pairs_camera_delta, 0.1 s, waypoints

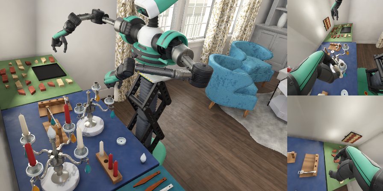R -534 -289 1279, -8 87 48, -100 -5 -8, 24, tips 15 20 124, 15 74 125, 6 44 74, -10 41 66, -22 40 59. L -146 -50 1052, 5 58 81, 93 27 -25, 6, tips 15 -31 124, 16 -59 125, 7 -45 63, -10 -42 56, -22 -42 51. Base. Camera 891, 9 -85 -52

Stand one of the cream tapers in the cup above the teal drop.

R: position x=-1 y=+0 z=+0 rotation rx=-0.1 ry=-0.1 rz=-0.2 grip=+1 thumb thumb_x=+0 thumb_y=+0 thumb_z=+0 index index_x=+0 index_y=+0 index_z=+0 middle middle_x=+0 middle_y=+0 middle_z=-2 little little_x=+1 little_y=+0 little_z=-1 | L: position x=-33 y=-32 z=+39 rotation rx=-3.8 ry=+0.9 rz=+4.1 grip=-6 thumb thumb_x=+2 thumb_y=-13 thumb_z=-4 index index_x=+2 index_y=+11 index_z=-4 middle middle_x=+0 middle_y=+0 middle_z=+0 ring ring_x=+0 ring_y=+0 ring_z=+0 little little_x=+1 little_y=+1 little_z=+1 | base forward=+0 left=+0 turn_left=+0.0
